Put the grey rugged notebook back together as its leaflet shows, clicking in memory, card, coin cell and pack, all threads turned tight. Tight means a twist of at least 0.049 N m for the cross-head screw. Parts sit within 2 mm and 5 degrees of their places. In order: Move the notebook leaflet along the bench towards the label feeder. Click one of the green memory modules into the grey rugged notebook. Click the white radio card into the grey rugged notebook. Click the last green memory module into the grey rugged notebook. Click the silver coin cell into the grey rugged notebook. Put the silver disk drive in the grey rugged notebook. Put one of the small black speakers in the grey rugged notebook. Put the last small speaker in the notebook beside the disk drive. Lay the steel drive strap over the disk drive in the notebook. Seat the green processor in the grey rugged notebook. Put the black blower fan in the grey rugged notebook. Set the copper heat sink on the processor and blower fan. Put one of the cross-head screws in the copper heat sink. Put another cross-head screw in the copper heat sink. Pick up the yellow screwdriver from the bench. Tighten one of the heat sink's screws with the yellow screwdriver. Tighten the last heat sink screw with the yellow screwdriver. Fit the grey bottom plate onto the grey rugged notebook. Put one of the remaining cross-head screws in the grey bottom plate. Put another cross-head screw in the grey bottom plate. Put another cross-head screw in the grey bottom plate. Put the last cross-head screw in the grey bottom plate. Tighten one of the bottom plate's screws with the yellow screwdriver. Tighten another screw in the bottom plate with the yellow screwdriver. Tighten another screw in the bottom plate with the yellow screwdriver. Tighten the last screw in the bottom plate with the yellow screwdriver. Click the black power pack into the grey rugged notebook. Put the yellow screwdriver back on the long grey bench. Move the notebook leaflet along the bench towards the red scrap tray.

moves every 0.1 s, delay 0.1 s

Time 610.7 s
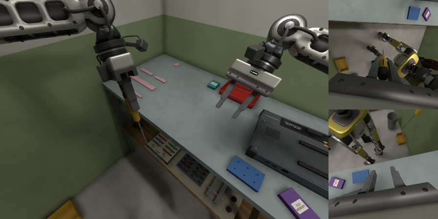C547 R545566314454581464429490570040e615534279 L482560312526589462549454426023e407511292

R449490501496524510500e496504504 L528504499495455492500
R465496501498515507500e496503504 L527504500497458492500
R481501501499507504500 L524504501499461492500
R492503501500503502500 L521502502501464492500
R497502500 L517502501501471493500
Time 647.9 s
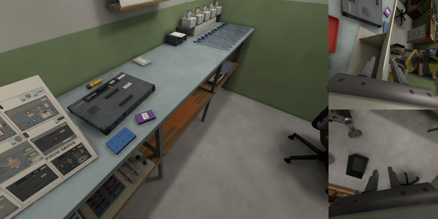C547 R624582307500600500506500600027e631524236 L384550293566575504560450438045e372528225

L489487499
L493493499
L496496500
Re500501500 L497496500e500494500
Re500502500 L497496500e500492499
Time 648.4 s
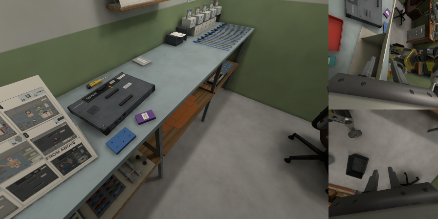C547 R624582307500600500506500600027e631524236 L379545292566575504560450438045e371526228

L496497499500499500500e501494500
Re500501500 L496496500e500493500
L497496500500500500500e501495502
L497497499e501498503
L496496499
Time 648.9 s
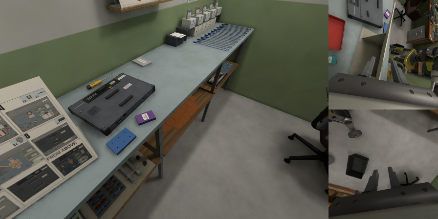C546 R624583307500600500506500600027e632525236 L377543292566575504561450438045e371524228

L496495500
L496495500
L493494499500500501500
Re500503500 L491493499500500502500e503477500
L490492500500500502500e504475502
